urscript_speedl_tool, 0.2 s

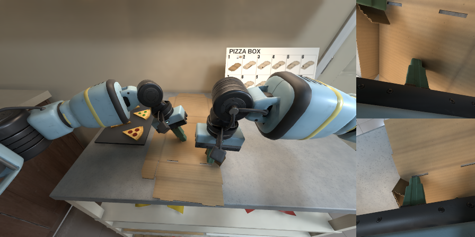R 100 332 215, -2 100 -1, -99 -2 11, 0. L 19 346 314, 49 87 -4, -86 49 10, 0. Base. Head 3 39. Camera 362, 0 63 78, 100 0 0

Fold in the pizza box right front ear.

speedl(in_tool([0.010, 0.006, -0.039, 0.04, 0.00, 0.00]), a=5) # right
rq_move(255) # right
speedl(in_tool([0.000, 0.000, 0.000, 0.00, 0.00, 0.00]), a=5) # left
rq_move(255) # left
set_base([0.000, 0.000, 0.00])
set_head([0.00, 0.00])
